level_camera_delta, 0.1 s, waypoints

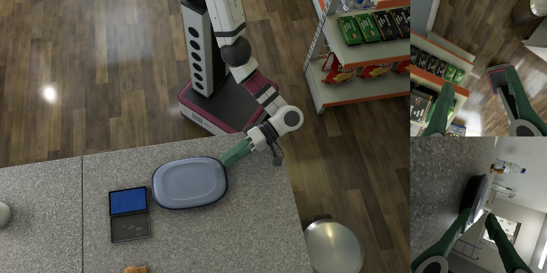R 22 944 342, -83 26 -49, -22 -97 -13, 28. L 632 871 809, 0 100 0, -60 0 -80, 100. Camera 997, -4 91 40, 100 4 0

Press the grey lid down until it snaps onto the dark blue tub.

R506478503500476500500 L499500500
